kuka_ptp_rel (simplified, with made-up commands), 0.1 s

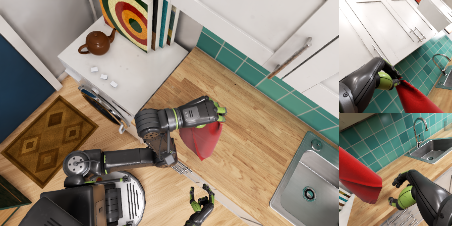R joints 82 37 -81 116 -137 41 -60, 490 66 1137, 0 88 -47, 100 0 0, 36, tips 15 22 124, 23 72 125, 6 73 125, -10 40 66, -21 39 59. L joints 89 -2 11 108 -7 -107 -14, 518 278 1465, 77 8 -63, -63 -5 -78, 0, tips 13 -38 125, 24 -50 125, 6 -50 126, -10 -43 56, -22 -42 51. Torso joints 457. Camera 279 129 2083, 14 28 -95, 98 -14 10

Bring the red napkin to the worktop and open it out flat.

R: GRIP(36.0)
L: PTP_REL {A1 0.09, A2 0.02, A3 0.36, A4 -0.04, A5 0.50, A6 -0.15, A7 -0.23}
L: GRIP(0.3)
